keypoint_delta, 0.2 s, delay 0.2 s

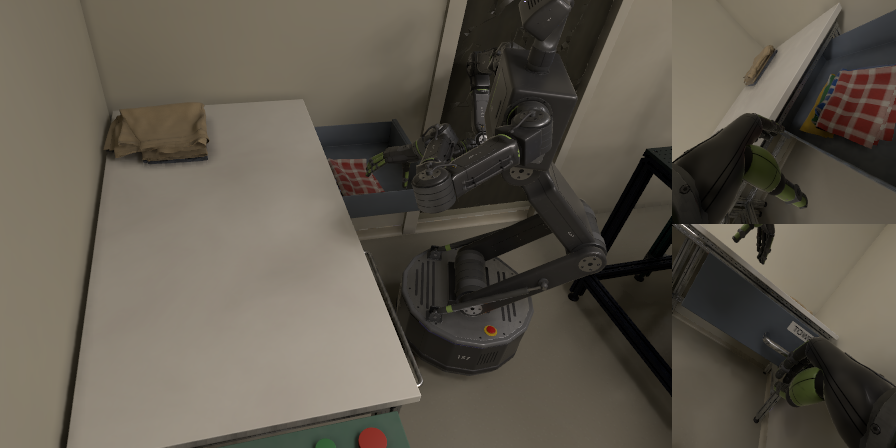R 426 1125 1588, -55 82 -18, -79 -58 -19, 2, tips 15 38 124, 21 56 125, 4 53 124, -13 56 122, -28 58 109. L 220 943 1288, -21 98 -6, 93 18 -31, 96, tips 15 11 123, 21 -102 125, 4 -105 125, -12 -105 122, -28 -103 103. Base. Camera 1759, 4 66 75, 100 -6 0

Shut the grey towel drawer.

R462500491504503500497498498t500500500i500500500m500503501r500501500l500501500 L500500500t500500500i500498499m500500500r500500500l500500500
